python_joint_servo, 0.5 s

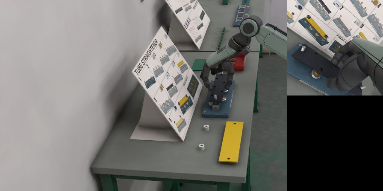R joints 8 -3 120 11 -82 -15, 531 -6 912, 0 1 -100, 99 16 0, 42, tips 20 25 149, 30 86 150, 8 86 149, -13 51 68. Torso joints 713. Base. Camera 36 1573 1749, 41 -79 -46, -91 -41 -11
arm.servo_j([0.138, -0.054, 2.100, 0.186, -1.427, -0.263])
arm.gripper.move(0.042)
arm.move_thumb(0.020, 0.025, 0.149)
arm.move_index(0.030, 0.086, 0.150)
arm.move_middle(0.008, 0.086, 0.149)
arm.move_ring(-0.013, 0.051, 0.068)
torso.move(0.713)
base.move(0.000, 0.000, 0.000)

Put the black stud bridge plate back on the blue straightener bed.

arm.servo_j([0.137, -0.062, 2.080, 0.185, -1.398, -0.266])
arm.gripper.move(0.028)
arm.move_thumb(0.023, 0.050, 0.142)
arm.move_index(0.030, 0.073, 0.147)
arm.move_middle(0.007, 0.074, 0.146)
